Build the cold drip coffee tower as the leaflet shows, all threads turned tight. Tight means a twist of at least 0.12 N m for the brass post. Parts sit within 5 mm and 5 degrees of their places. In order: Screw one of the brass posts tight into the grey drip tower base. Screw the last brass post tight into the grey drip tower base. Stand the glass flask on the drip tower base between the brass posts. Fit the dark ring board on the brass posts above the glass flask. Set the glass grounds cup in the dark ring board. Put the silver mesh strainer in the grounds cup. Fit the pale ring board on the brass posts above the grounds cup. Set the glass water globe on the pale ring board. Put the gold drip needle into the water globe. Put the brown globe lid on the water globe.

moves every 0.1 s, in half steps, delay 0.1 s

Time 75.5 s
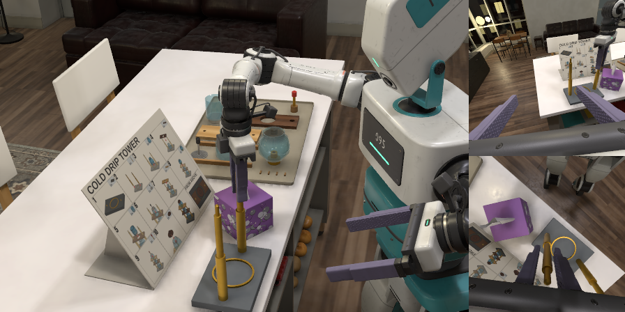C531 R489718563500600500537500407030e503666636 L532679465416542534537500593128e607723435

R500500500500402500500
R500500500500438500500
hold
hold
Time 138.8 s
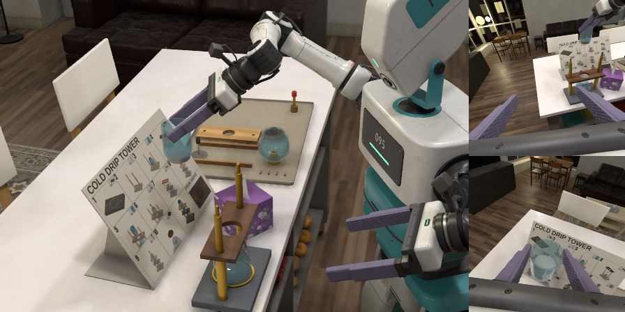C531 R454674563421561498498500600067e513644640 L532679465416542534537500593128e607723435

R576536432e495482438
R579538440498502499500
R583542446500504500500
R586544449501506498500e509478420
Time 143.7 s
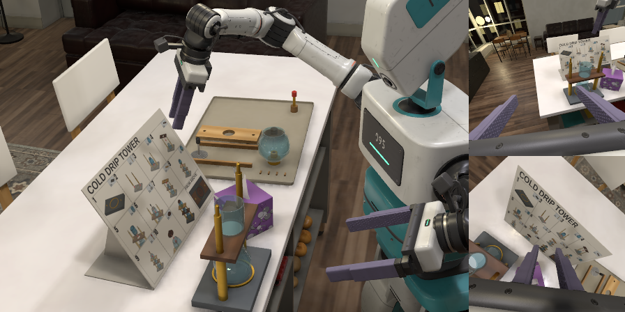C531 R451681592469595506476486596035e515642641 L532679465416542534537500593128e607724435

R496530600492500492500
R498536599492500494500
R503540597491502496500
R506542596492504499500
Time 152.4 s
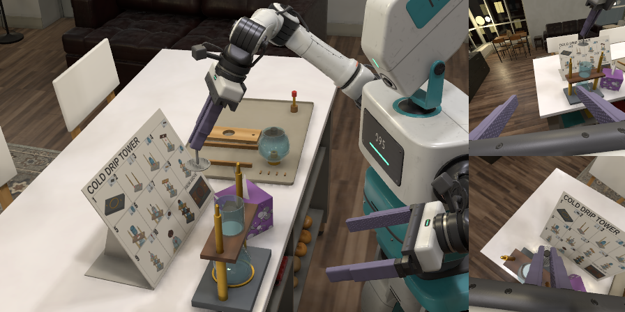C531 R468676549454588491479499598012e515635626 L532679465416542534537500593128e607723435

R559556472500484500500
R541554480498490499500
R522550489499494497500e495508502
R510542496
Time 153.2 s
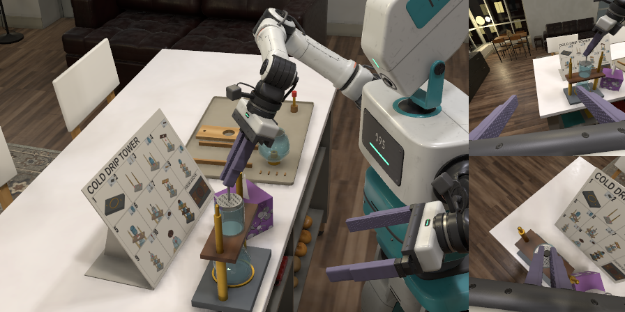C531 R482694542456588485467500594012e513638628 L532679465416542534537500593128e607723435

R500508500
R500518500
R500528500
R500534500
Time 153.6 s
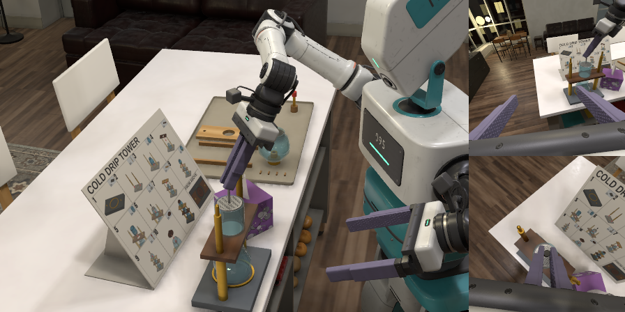C531 R482697542456589485467500594012e513639628 L532679465416542534537500593128e607723435

R500544500
R500550500
R500544500
R500536500
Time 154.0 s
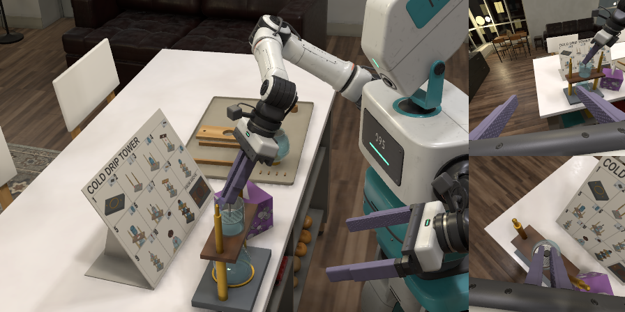C531 R482706542456588485467500594012e511642627 L532679465416542534537500593128e607723435

R500528500
R500520500
hold
hold
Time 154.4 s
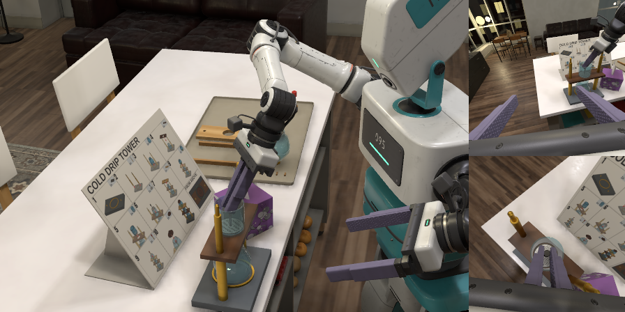C531 R482712542456588485467500594012e509645627 L532679465416542534537500593128e607723435

R500502500500500500510
R500502500502500501509
hold
R499502502500500500500
hold
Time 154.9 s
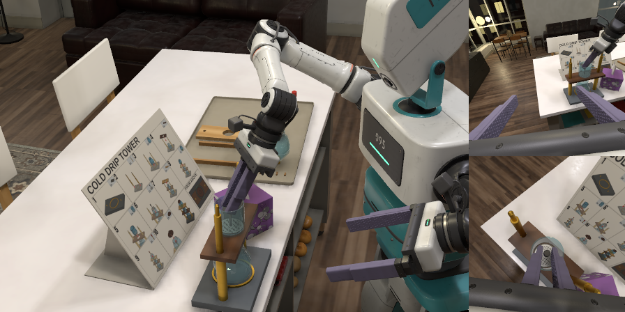C531 R482712542456588485467499594021e509645627 L532679465416542534537500593128e607723435

hold
R503496499
R510478502
R521456507
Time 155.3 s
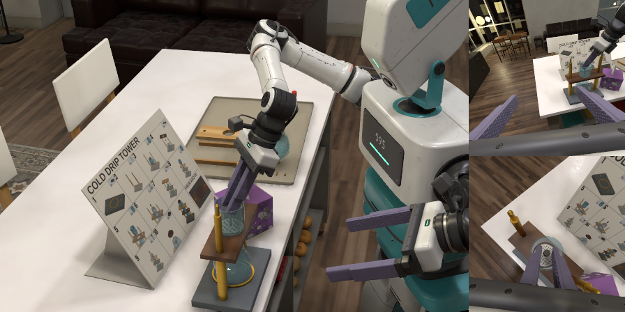C531 R482711542456588485467499594021e509645627 L532679465416542534537500593128e607723435

R540436508
R547428506500498500500
R515436506505486498500
R473448508509474495500
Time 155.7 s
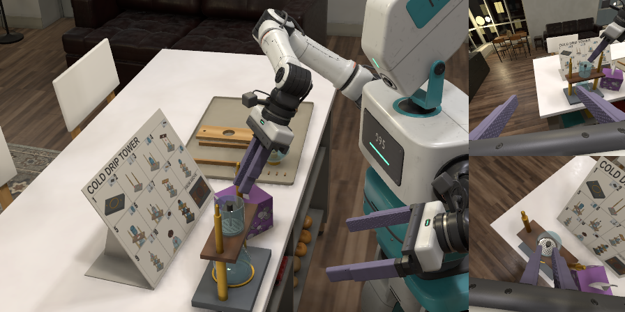C531 R490697544456588484465499594021e513639629 L532679465416542534537500593128e607723435

R438456520509468495500e498510525
R416462535510466496540e497516529
R414468551510468496540
R421474565510470498540
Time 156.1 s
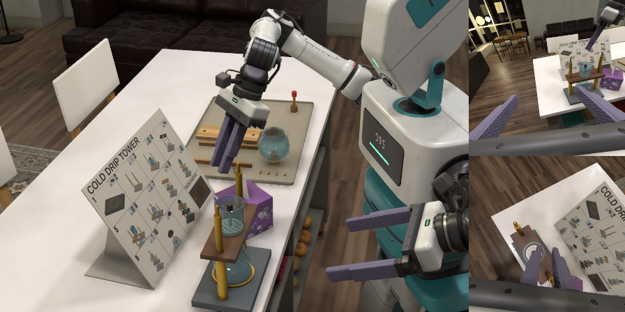C531 R476688550464591481443494582021e513641634 L532679465416542534537500593128e607724435

R432482580510474498540
R443490591510478498540
R453498598510480498540
R462502603510484498538
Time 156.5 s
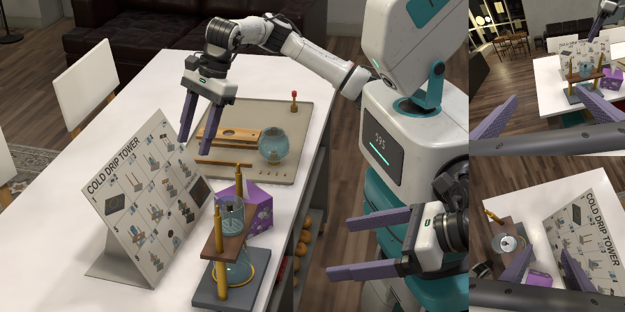C531 R461684568470594481429491570061e513646643 L532679465416542534537500593128e607723435

R474508606510490496500
R482514607510494496500e521512550
R490520608510496498500
R498524610508500497500
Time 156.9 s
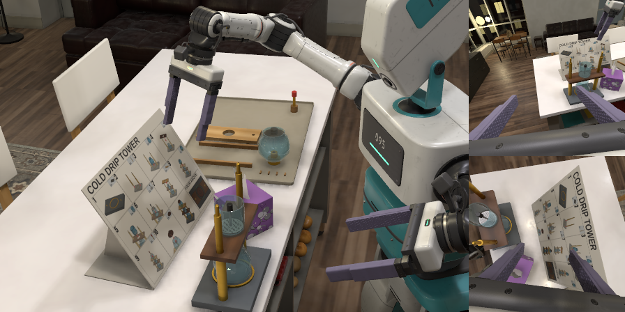C531 R456687591474596486423489563100e516650654 L532679465416542534537500593128e607723435

R503528609509504495500
R508532607509506495500
R513534605507508494500
R517536605505512493500
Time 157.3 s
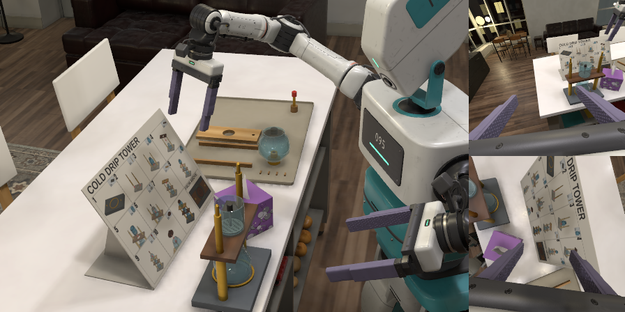C531 R457692613477597491424488564100e522656667 L532679465416542534537500593128e607724435

R520540603505514493500
R522544600506518492500
R524546599506520492500
R524546599505522493500e543528537
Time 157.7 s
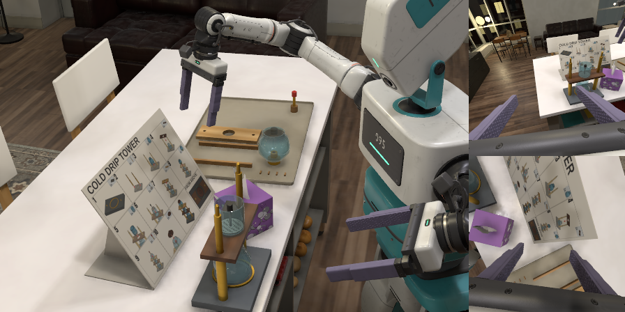C531 R461702638482598497432490573100e531663677 L532679465416542534537500593128e607724435

R526546599503524493500e545524534
R528548596501528492500
R526550595501530492500
R526550595501530492500
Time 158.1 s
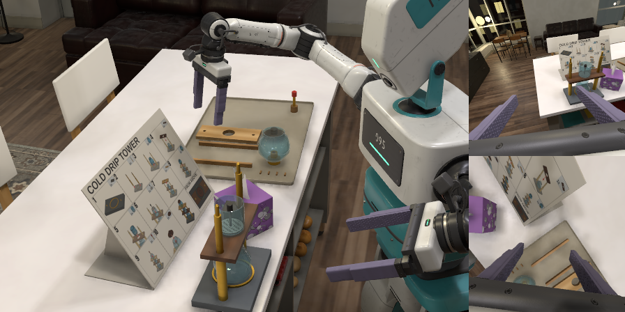C531 R466712657486599501445491583100e540670685 L532679465416542534537500593128e607723435

R523550596500532494500
R521550595500536494500
R521550595500536496500
R519550595498536495500
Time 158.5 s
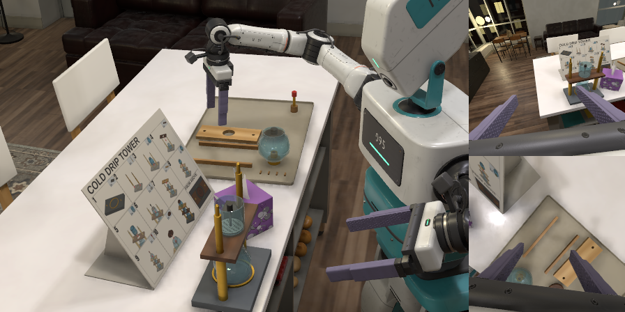C531 R472724681493600504470495595100e548676689 L532679465416542534537500593128e607723435

R519548595498538495500
R518544594497538497500
R514542592497538497500
R514542592497536497500
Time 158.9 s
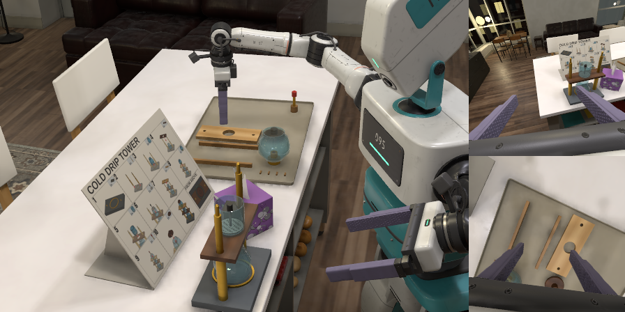C531 R476735702498600502499498600100e551679691 L532679465416542534537500593128e607723435

R511544583499532497500
R508544570500528500500
R503544545500518500500
R502540520500508500500
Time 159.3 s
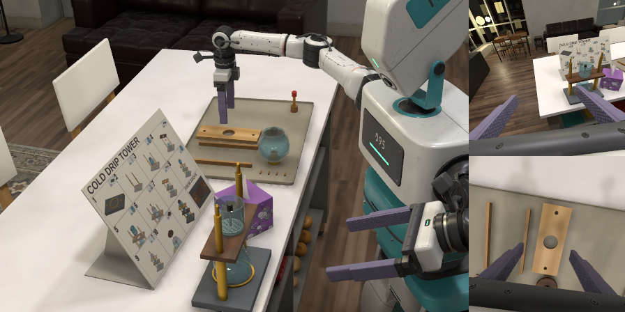C531 R479744719500600500522500597100e548679690 L532679465416542534537500593128e607723435

R500524504
hold
hold
hold
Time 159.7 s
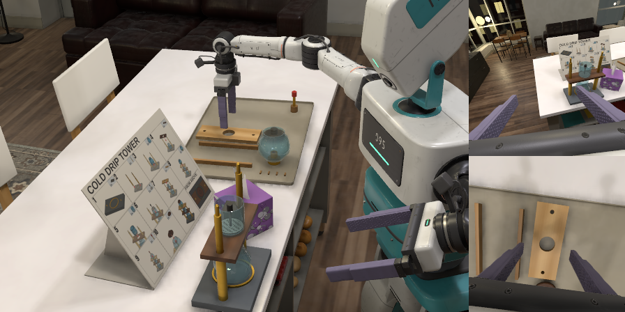C531 R479749721500600500524500597100e547680689 L532679465416542534537500593128e607723435

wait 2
R499522502
R499544502
R499552502
R499550502
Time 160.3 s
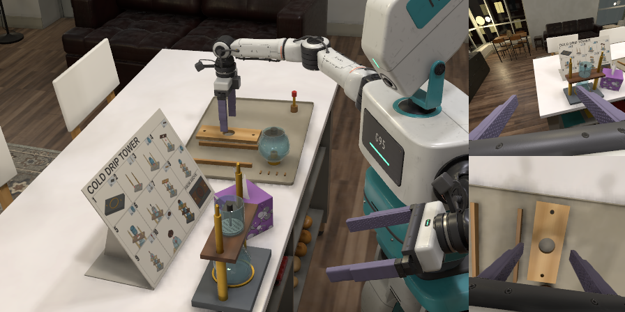C531 R479754721500600500524500597100e547680689 L532679465416542534537500593128e607723435

R497544501
R498534499e490500498
R500518500e496498500
Re499498502
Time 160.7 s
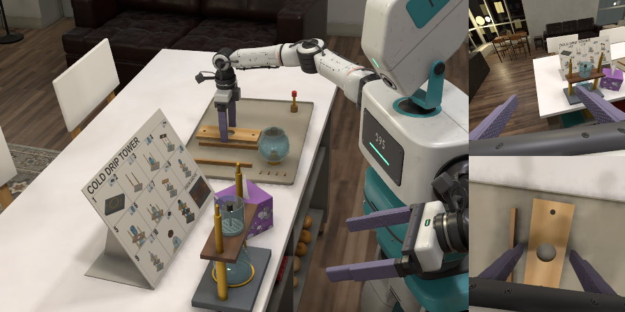C531 R479763721500600500524500597100e545682688 L532679465416542534537500593128e607723435

R500500500
R500500500500500500460
R500500500500500500460
R500500500500500500460
hold
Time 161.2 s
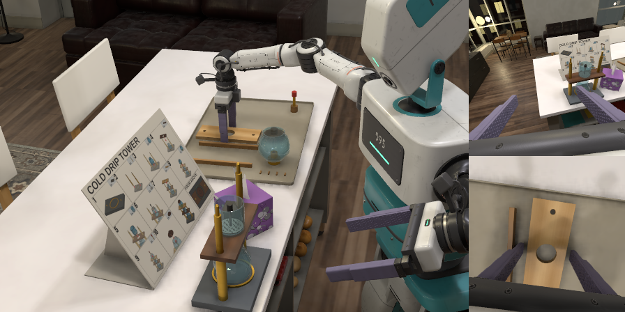C531 R479764721500600500524500597100e544681688 L532679465416542534537500593128e607724436

hold
R500500500500500500460
R500498500500500500490
R500484500500500500490
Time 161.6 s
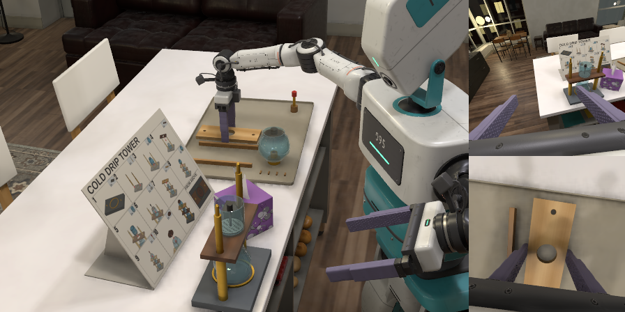C531 R479764721500600500524500597079e544681688 L532679465416542534537500593128e607723436

R500468500500500500490
R500458500
R500454500
R500460500
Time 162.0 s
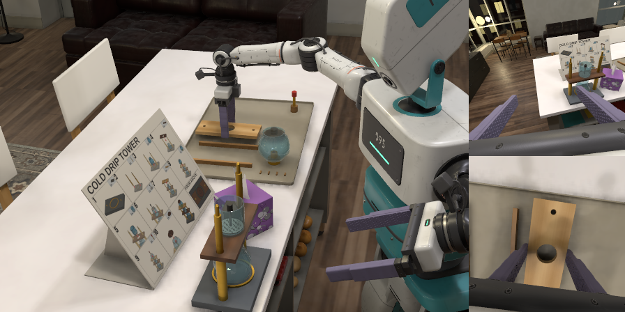C531 R479758721500600500524500597079e546680689 L532679465416542534537500593128e607723436

R500470500
R500484500
R500494500
hold
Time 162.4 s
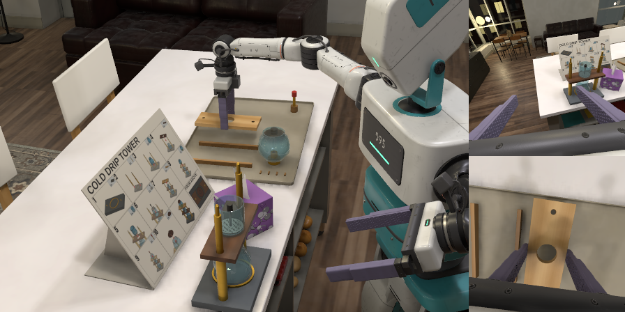C531 R479752721500600500524500597079e546679689 L532679465416542534537500593128e607723436

hold
R493488480500506500500
R485474457500514500500
R480460438500520500500
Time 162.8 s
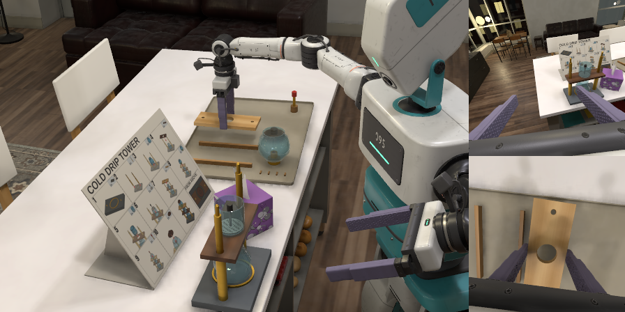C531 R478750718500600500527500596079e547679689 L532679465416542534537500593128e607723436

R478452422500524500500
R473446413500526500500
R473444409498526499500
R475444408498528499500
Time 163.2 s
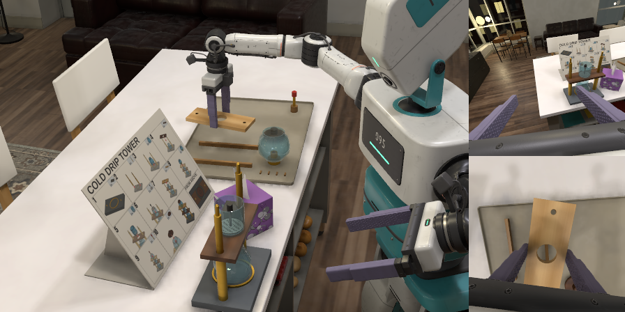C531 R472739701500600501544500590079e547678689 L532679465416542534537500593128e607723436

R479444409498528499500e477478486
R482444408498528499500
R482442408500528500500
R484444407500528500500
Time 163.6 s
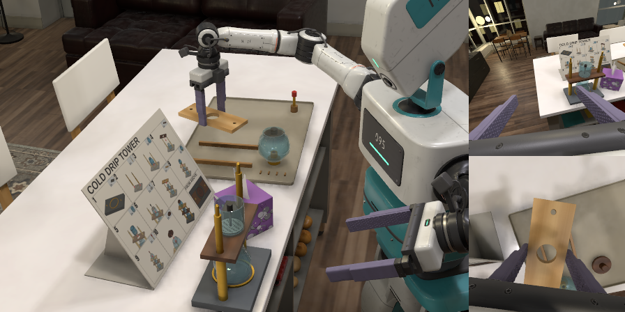C531 R468726680500600500563500578079e542674687 L532679465416542534537500593128e607723435

R487442406498528499500
R491442407498528499500
R493444406500528500500
R494444404500528500500e468462467
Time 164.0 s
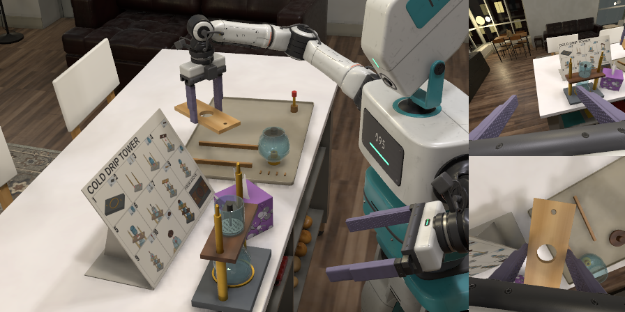C531 R465714660500600500578500563079e535668682 L532679465416542534537500593128e607723435

R494444404498528499500
R498446404498528499500
R500448405500528500500
R501450403500526500500
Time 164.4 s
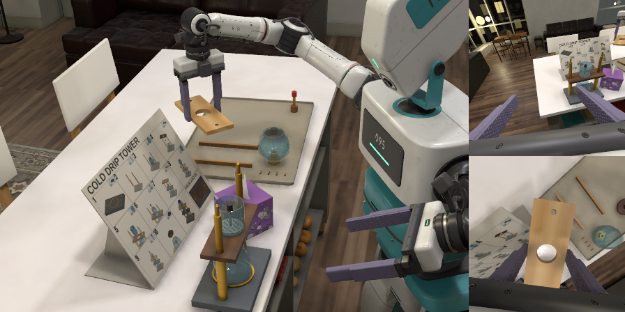C531 R465702638500600500589500545079e527660673 L532679465416542534537500593128e607723435

R504452400498526499500e476450449
R506454401498528499500e481446447
R509456400499528502500e484446444
R511462399499526502500e486450440
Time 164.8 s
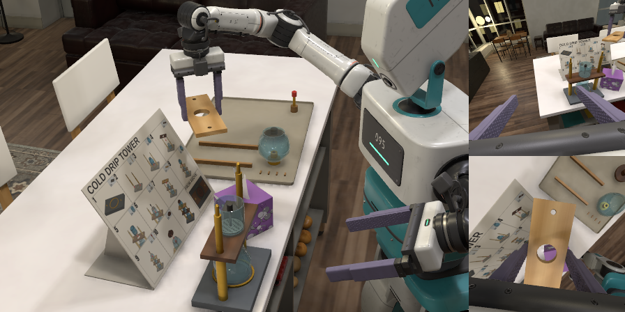C531 R466691616500600500597500525079e521650662 L532679465416542534537500593128e607723435

R512466397500526500500e486456434
R515470396498526499500
R517476395498524499500
R520484394500522500500e493468428
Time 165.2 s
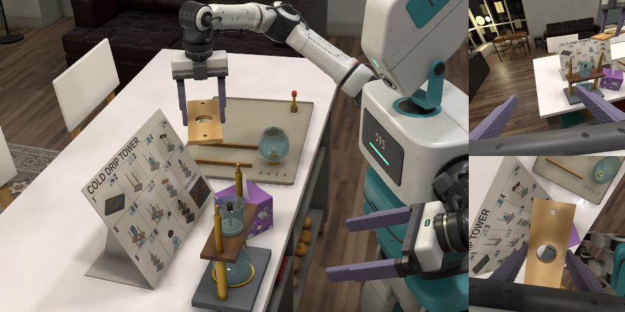C531 R469684593500600500600500505079e518640647 L532679465416542534537500593128e607723435

R522490394500522500500e501462425
R525496393499522502500e500472426
R526502394497520501500e503476425
R527512397498518499500e508478423
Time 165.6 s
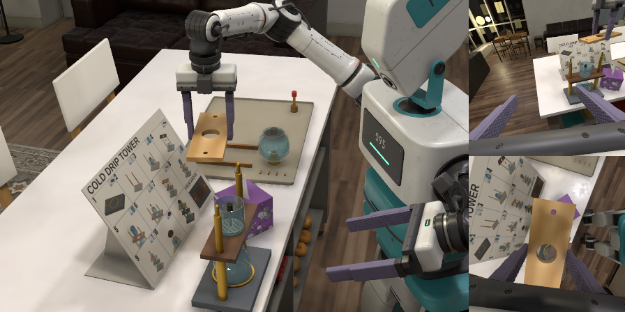C531 R474682570500600501599500489079e517633630 L532679465416542534537500593128e607723435

R531518398500516500500
R529522408499514502500
R526526422497512501500
R519532449498508499500
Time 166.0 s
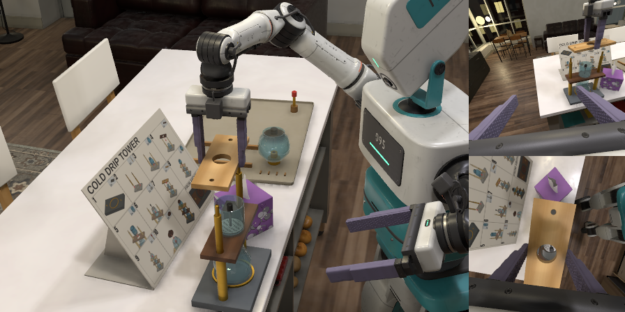C531 R481687548500600501597501476079e518631614 L532679465416542534537500593128e607723435

R511534474498504499500
R504522491
hold
hold
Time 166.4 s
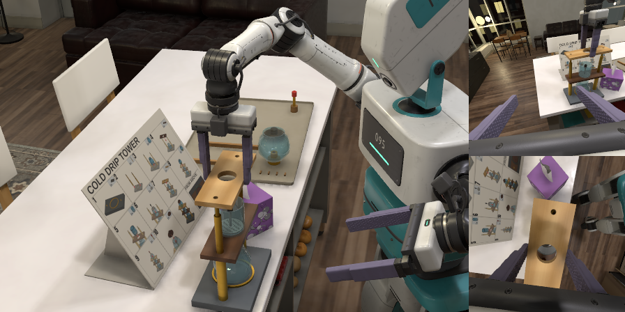C531 R483692543500600500596500474079e517632609 L532679465416542534537500593128e607723435

hold
R500506500
R503514499
R503516499
R500516500
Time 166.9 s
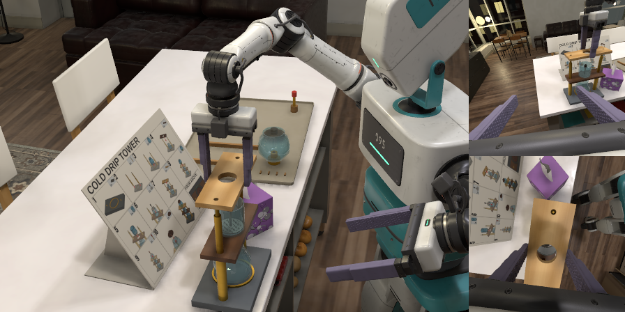C531 R483694543500600500596500474079e517633610 L532679465416542534537500593128e607723435

R499520502
R499522502
R500520500
R500518500
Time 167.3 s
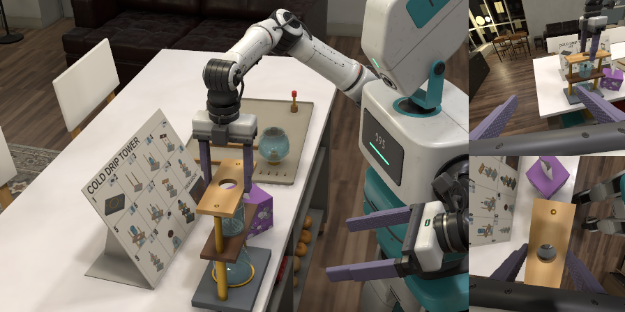C531 R483698543500600500596500474079e516634611 L532679465416542534537500593128e607723435

R500512500
hold
hold
R500502500500500500517
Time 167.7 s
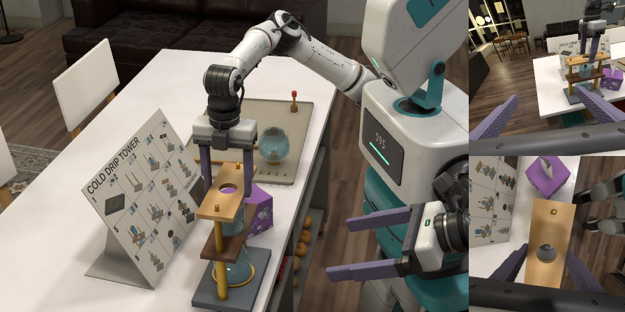C531 R483701543500600500596500474079e515634611 L532679465416542534537500593128e607723435

hold
hold
hold
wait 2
R501486498
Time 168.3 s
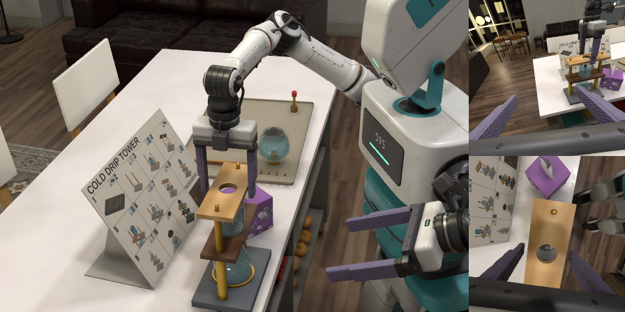C531 R483701543500600500596500474096e515634611 L532679465416542534537500593128e607724435

R501464498
R502446505498496499500
R507438516496488500500
R509446525491478501500
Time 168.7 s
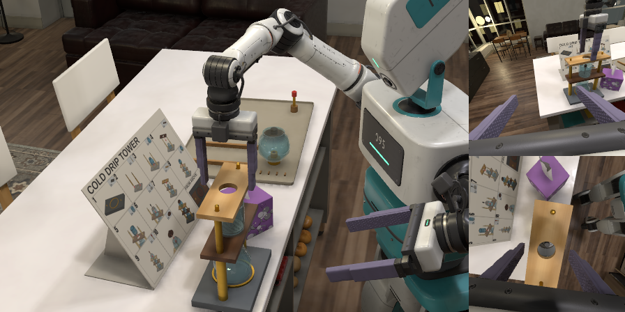C531 R483694543500600499597500475096e517633611 L532679465416542534537500593128e607723435

R515466532487470501500
R515480537485468500500
R515484537485468500500
R515484537485466500500
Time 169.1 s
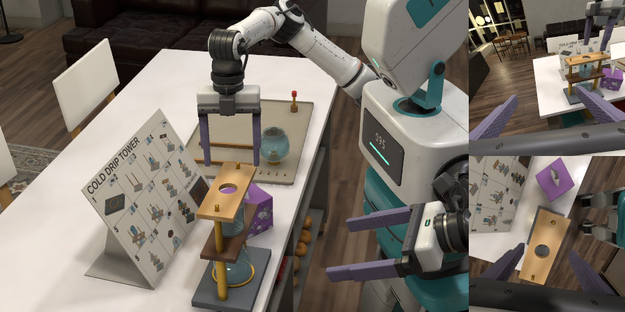C531 R486686550500600490600499495096e518631623 L532679465416542534537500593128e607724435

R517486537485466500500
R516488539485468500500
R517490544486468503500
R517492548486466503522
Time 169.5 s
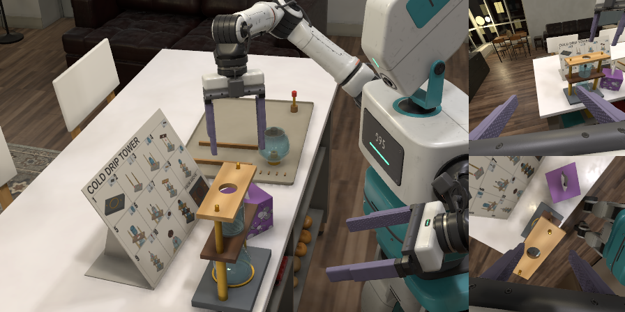C531 R490682558503598479598501521096e519635639 L532679465416542534537500593128e607724435

R515496552488466504500
R513506562489468506500
R513520574490468509500e527540581
R512530585490468513500
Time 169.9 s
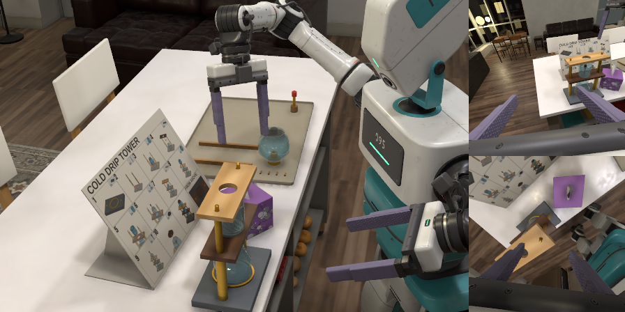C531 R493682570506595470589509545099e521641654 L532679465416542534537500593128e607724435

R512536591493470517500
R513538594497472518500
R514536592496472520500
R516532587498472521500
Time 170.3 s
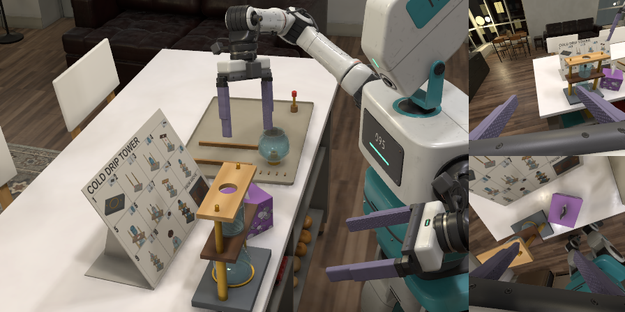C531 R496689590502594465575522563118e531654673 L532679465416542534537500593128e607723435

R519528586500472522500
R518526581500470522500
R520524577502470522500
R521522576503472523500
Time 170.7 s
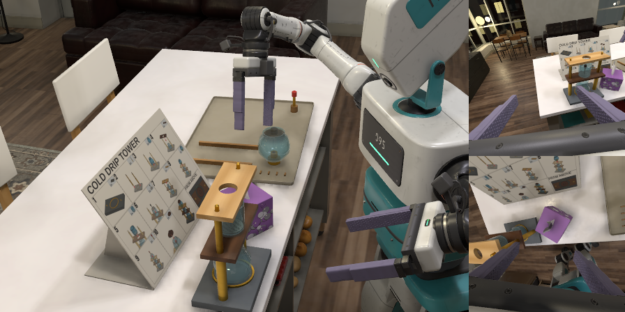C531 R499696609494592462554535577118e545668687 L532679465416542534537500593128e607723435

R520520573503474523500
R519520570505472524500
R519520570508472523500
R521520569508474523500e558558507
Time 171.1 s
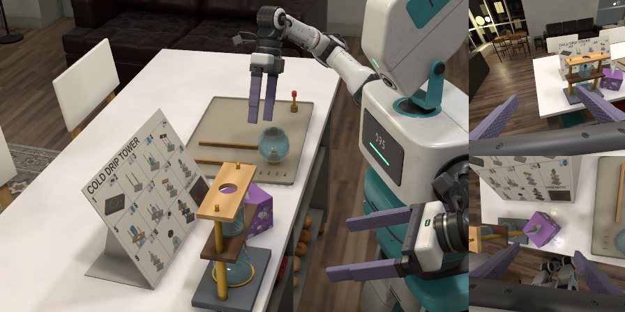C531 R503700623486591462533541585118e559682693 L532679465416542534537500593128e607723435

R521522569510474524500e556562501
R522524567511474522500e557556498
R522526567512474522500e565544494
R521528569514474523500e575536492
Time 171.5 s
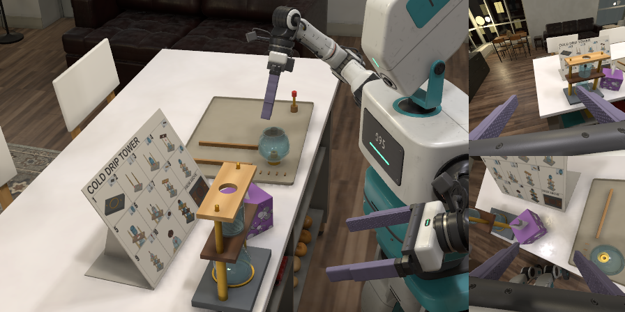C531 R508705641476590464504538592118e573695694 L532679465416542534537500593128e607723435

R523530570515474521500e583528489
R525534571516474519500e587520484
R526538573518476520500e593510478
R530542575519476521500e603502471
